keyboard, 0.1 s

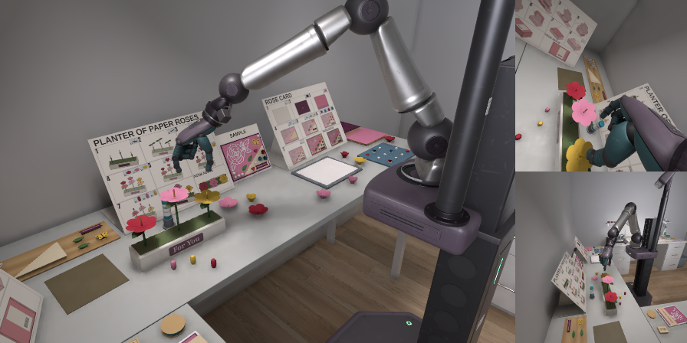R -179 417 882, -3 100 0, -99 -3 -10, 41, tips 15 8 124, 15 85 125, 7 43 73, -10 40 65, -21 39 59. Base. Camera 645, -1 44 90, 100 2 0

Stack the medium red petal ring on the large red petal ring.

> d19 f2 w13 e2 x1
